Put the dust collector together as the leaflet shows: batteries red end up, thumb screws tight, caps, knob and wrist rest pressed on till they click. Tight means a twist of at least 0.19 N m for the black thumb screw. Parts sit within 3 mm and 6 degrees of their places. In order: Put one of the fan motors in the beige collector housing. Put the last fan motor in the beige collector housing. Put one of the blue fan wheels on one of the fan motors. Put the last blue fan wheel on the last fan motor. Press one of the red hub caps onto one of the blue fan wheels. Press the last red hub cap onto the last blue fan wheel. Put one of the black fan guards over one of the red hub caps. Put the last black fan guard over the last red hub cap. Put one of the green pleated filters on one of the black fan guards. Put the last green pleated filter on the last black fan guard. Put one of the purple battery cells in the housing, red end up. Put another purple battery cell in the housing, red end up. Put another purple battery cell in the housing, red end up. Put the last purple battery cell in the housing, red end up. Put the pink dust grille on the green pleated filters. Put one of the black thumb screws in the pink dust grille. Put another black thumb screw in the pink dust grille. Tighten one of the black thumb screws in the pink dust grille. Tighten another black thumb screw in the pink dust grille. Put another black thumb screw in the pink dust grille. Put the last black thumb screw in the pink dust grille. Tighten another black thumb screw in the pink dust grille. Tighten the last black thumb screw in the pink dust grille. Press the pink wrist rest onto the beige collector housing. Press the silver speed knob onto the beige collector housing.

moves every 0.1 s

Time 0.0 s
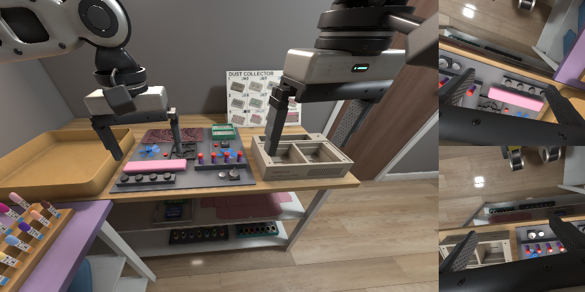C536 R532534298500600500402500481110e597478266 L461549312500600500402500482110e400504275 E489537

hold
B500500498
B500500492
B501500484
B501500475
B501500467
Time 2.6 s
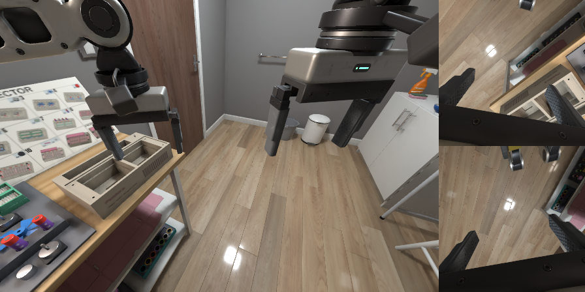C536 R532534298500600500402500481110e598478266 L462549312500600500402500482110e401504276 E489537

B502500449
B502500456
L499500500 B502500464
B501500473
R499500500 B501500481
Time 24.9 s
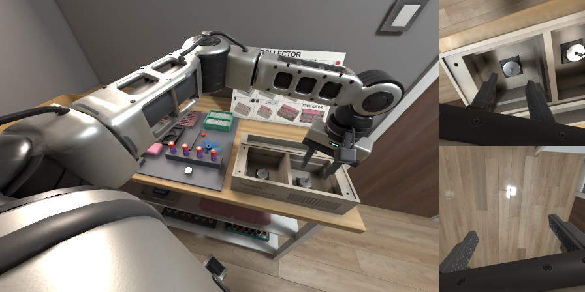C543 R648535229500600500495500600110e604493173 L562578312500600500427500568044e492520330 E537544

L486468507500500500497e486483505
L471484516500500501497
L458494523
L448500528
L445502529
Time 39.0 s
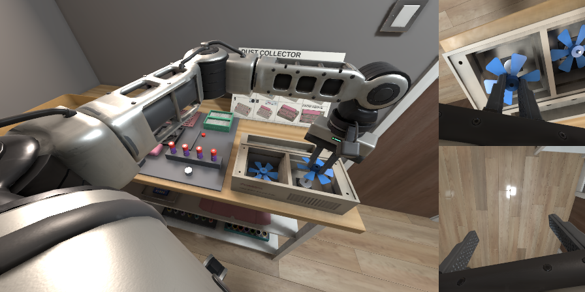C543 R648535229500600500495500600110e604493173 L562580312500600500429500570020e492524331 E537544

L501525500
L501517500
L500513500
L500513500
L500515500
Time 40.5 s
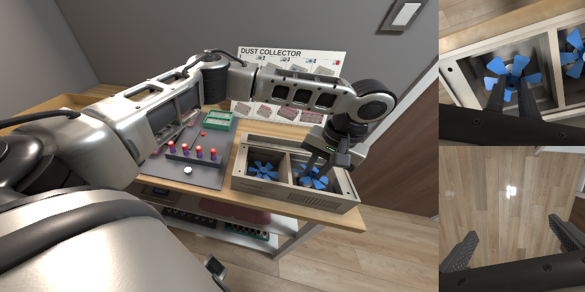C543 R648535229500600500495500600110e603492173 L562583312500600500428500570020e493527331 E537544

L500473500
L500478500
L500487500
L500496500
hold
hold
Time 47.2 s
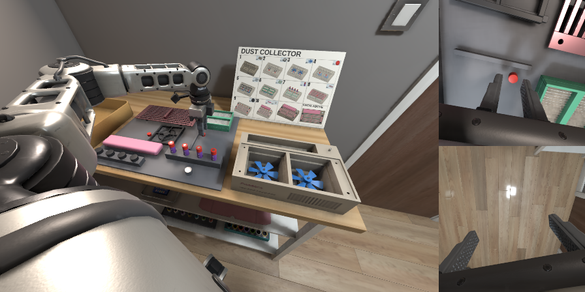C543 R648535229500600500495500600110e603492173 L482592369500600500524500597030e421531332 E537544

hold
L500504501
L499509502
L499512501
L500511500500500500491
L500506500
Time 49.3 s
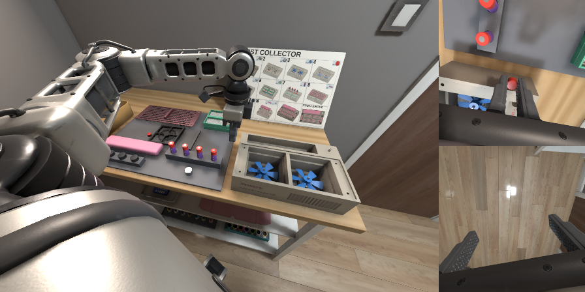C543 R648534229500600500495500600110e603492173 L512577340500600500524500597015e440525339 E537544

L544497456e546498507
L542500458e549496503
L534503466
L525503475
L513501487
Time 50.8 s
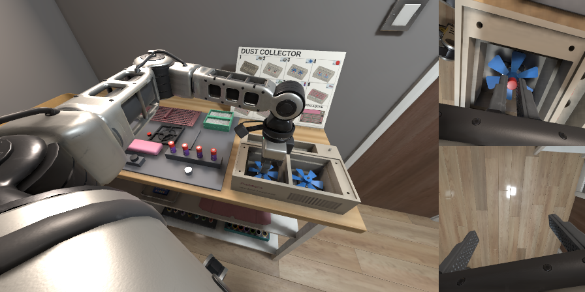C543 R648535229500600500495500600110e603492173 L532589320500600500524500597015e463529340 E537544

L500511500
hold
hold
L499505500
L499501500
hold
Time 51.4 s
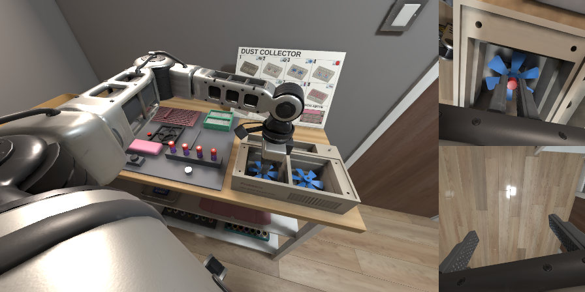C543 R648535229500600500495500600110e603492173 L532589320500600500524500597015e463530340 E537544

hold
hold
L500500500
L500500500500500500511
hold
hold
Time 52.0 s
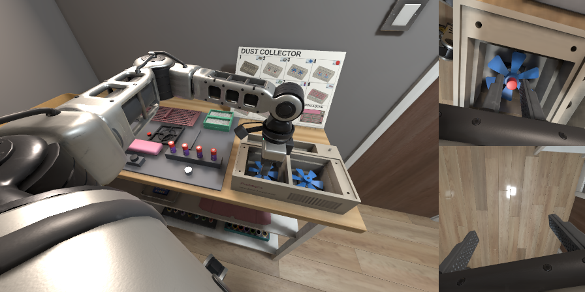C543 R648534229500600500495500600110e603492173 L532589320500600500524500597026e463530340 E537544

hold
L500498500
L500487500
L500473500
L499462501e500479499
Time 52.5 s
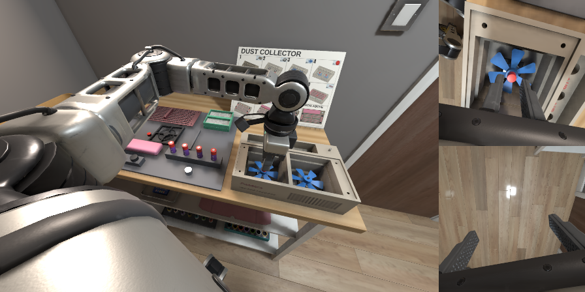C543 R648535229500600500495500600110e603492173 L532581320501600500524500597026e462528340 E537544

L495459502
L485471507
L472487513
L458500520
L449506525
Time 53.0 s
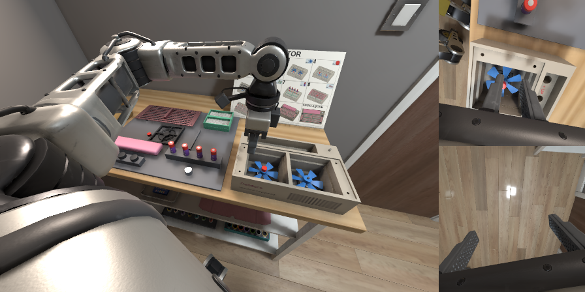C543 R648535229500600500495500600110e603492173 L518572326501600500524500597026e450523340 E537544

L443509527
L442508527e440504483
L442508527
L443508527
L442508528
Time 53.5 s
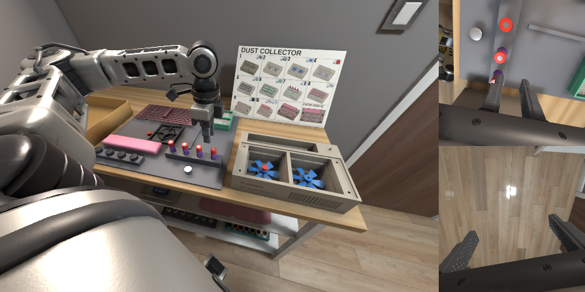C543 R648534229500600500495500600110e603492173 L487576341501600500524500597026e418526331 E537544

L442508528e457504471
L443508527
L443509527500500501500
L442509527
L442508528
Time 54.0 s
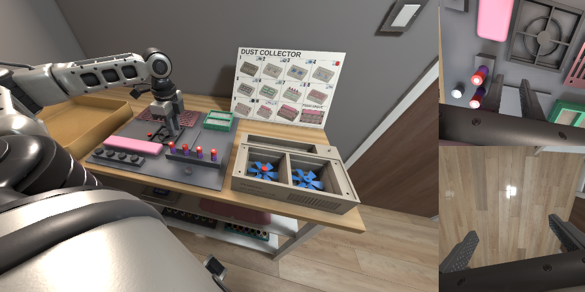C543 R648535229500600500495500600110e604493173 L456581355500600500524500597026e399529315 E537544

L443508528
L444509527500500501503
L448511524
L454514521501499500500
L469519515
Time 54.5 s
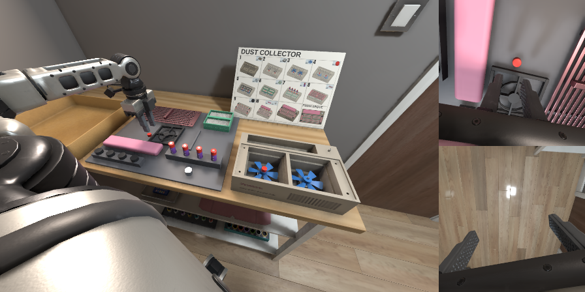C543 R648535229500600500495500600110e604493173 L429587368501600500523500597029e393529306 E537544

L483522509e499503500
L494515504e501503502
Le500502502
hold
hold
hold
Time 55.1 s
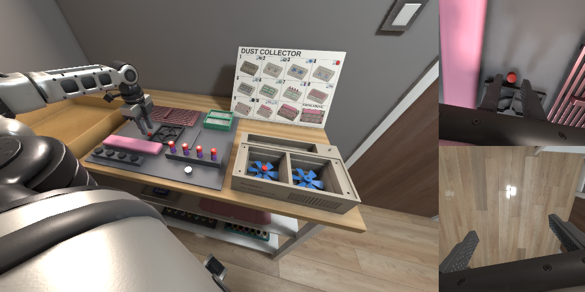C543 R648534229500600500495500600110e603492173 L427592370500600500523500597029e393529306 E537544

hold
L500506500
L499511499
L499512499
L500509500500500500492
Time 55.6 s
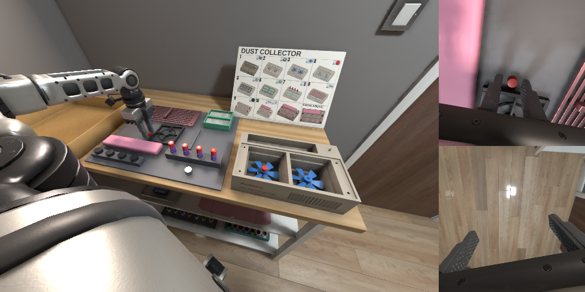C543 R648534229500600500495500600110e603492173 L426596370500600500523500597029e393529306 E537544

L500506500
L500502500
L500500500
L500500500500500500486
L500500500
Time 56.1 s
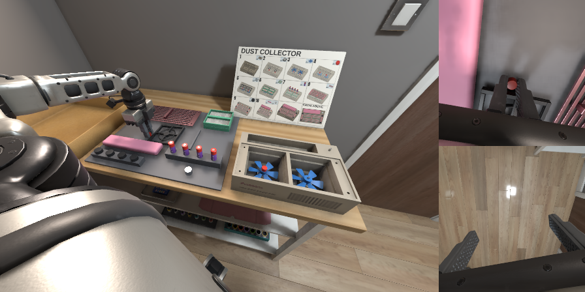C543 R648534229500600500495500600110e603492173 L426597370500600500523500597015e393529307 E537544

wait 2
L500497500
L500486500
L501474500
L508469497
L517471493
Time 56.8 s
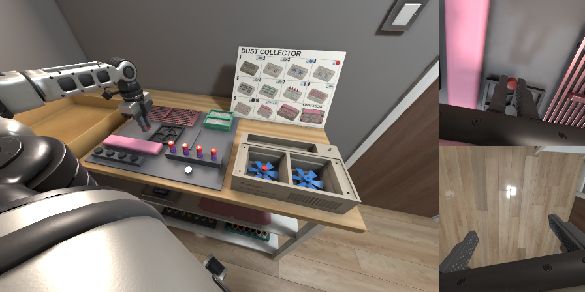C543 R648534229500600500495500600110e603492173 L428588369500600500523499597015e393529306 E537544

L533479486
L548487480
L557492476
L559492475499501500500
L560493475
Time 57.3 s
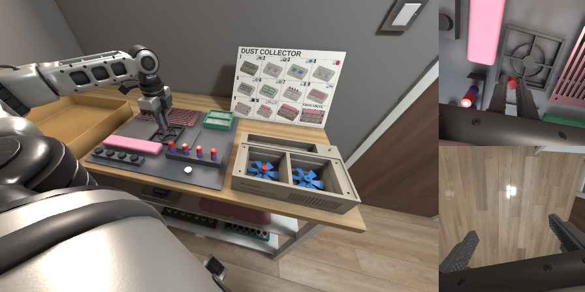C543 R648534229500600500495500600110e603492173 L452580359500600500524500597015e397529312 E537544

L560493475e524498527
Re500498499 L560494475e529494529
L560495475
L560497475
L560499474
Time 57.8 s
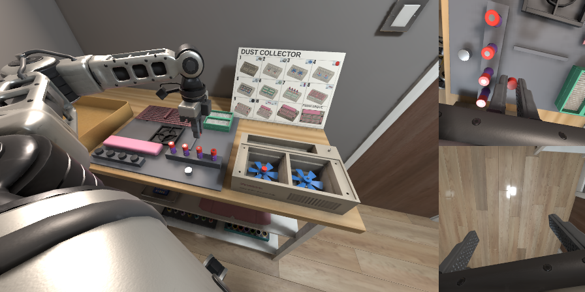C543 R648535229500600500495500600110e603492173 L484578345499600500524500597015e414527328 E537544

L560499474
L560499474e554494523
L560500475
L560500475
L561500474
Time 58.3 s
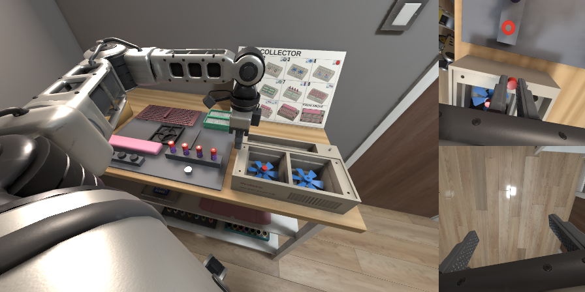C543 R648534229500600500495500600110e603492173 L516577332499600500524500597015e445525340 E537544

L560500474
L560500475
L560500475e562497491
L559500475e559497486
L556500477e554497482
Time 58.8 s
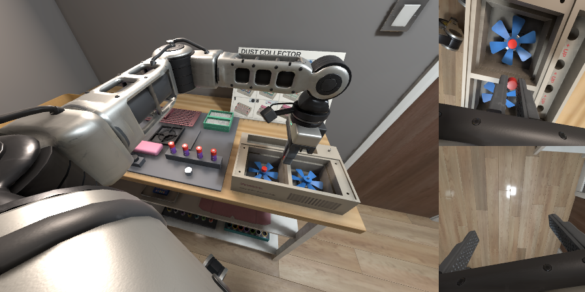C543 R648535229500600500495500600110e603492173 L548577318499600500524500597015e479525337 E537544

L545501481
L531500487
L516500494
hold
hold
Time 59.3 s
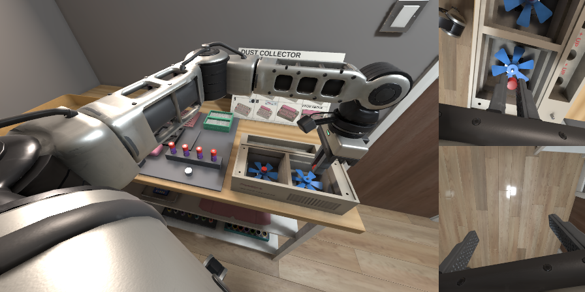C543 R648536229500600500495500600110e604493173 L562578312500600500524500597015e493525331 E537544

hold
hold
L499512501
L499522501
L499524501
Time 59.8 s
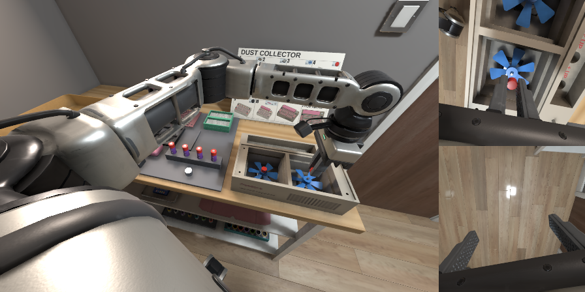C543 R648536229500600500495500600110e604493173 L562583312500600500524500597015e492527331 E537544

L500519500
L500514500
L500511500
L500510500
L500511500
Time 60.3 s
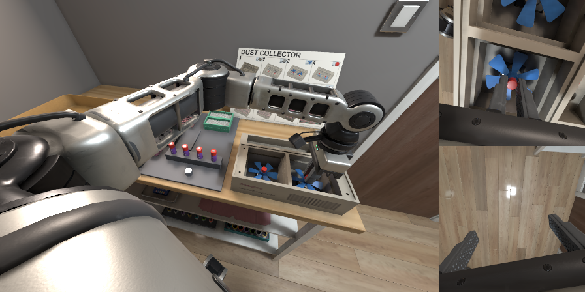C543 R648536229500600500495500600110e604493173 L562590312500600500524500597015e492531331 E537544

L499509500500501500500
L499508500
L499504500
L499500500
hold
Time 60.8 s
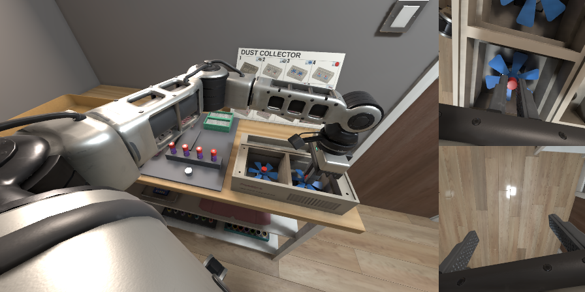C543 R648536229500600500495500600110e604493173 L562590312500600500525500597015e492532331 E537544

hold
hold
L500500500500500500511
hold
hold
hold
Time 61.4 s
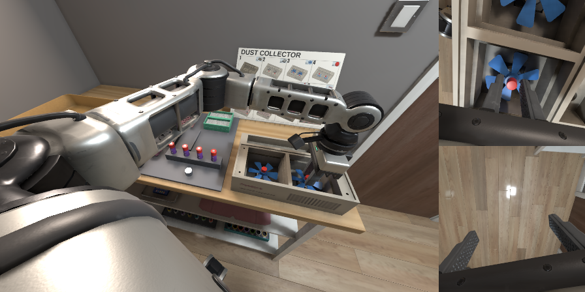C543 R648535229500600500495500600110e604493173 L562590312500600500525500597026e492532331 E537544

L500492500
L500479500
L499467501e500480500
L498459501
L491463504500498500500
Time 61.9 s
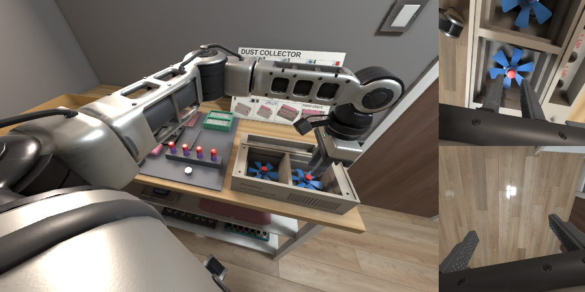C543 R648535229500600500495500600110e603492173 L561577312500600500525500597026e492524331 E537544

L480478510500496500500
L465494517500493500500
L453503523500491501500
L445506526500489501503e443503517
L443507528500489500500e438503513
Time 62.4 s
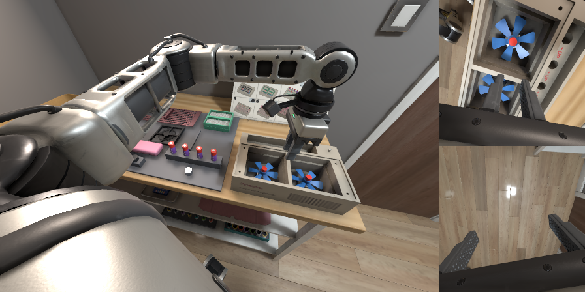C543 R648535229500600500495500600110e603492173 L542573322500600500512500599027e472523339 E537544

L442507528500489500500e439502507
L442508528499489501500
L442507528499489501500
L442507528500489501500
L442507527500489500500
